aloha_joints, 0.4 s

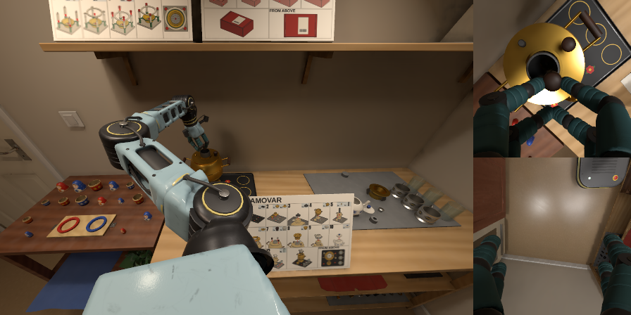R joints 25 128 -16 103 -54 94 90, 329 -478 1267, 0 0 -100, 0 100 0, 112, tips 19 -66 131, 19 66 131, -19 66 131, -19 -66 131. L joints 78 138 -86 72 -75 79 -118, 32 754 1114, 17 11 -98, 60 -80 1, 14, tips 19 15 130, 19 -14 130, -19 -4 127, -19 6 127. Torso joints 802. Base. Head 78 36. Camera 68 86 1518, 17 79 -59, 98 -21 0
[1.365, 2.401, -1.495, 1.264, -1.301, 1.381, -2.066, 0.12, 0.019, 0.015, 0.130, 0.019, -0.014, 0.130, -0.019, -0.004, 0.127, -0.019, 0.006, 0.127, 0.429, 2.229, -0.280, 1.790, -0.940, 1.648, 1.579, 1.00, 0.019, -0.066, 0.131, 0.019, 0.066, 0.131, -0.019, 0.066, 0.131, -0.019, -0.066, 0.131, 0.802, 0.000, 0.000, 0.000, 1.362, 0.625]

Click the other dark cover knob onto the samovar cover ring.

[1.446, 2.325, -1.584, 0.968, -1.283, 1.395, -2.418, 0.00, 0.019, -0.010, 0.117, 0.018, 0.023, 0.104, -0.019, 0.022, 0.107, -0.019, -0.021, 0.108, 0.429, 2.229, -0.280, 1.790, -0.941, 1.647, 1.579, 1.00, 0.019, -0.066, 0.131, 0.019, 0.066, 0.131, -0.019, 0.066, 0.131, -0.019, -0.066, 0.131, 0.802, 0.000, 0.000, 0.000, 1.361, 0.625]
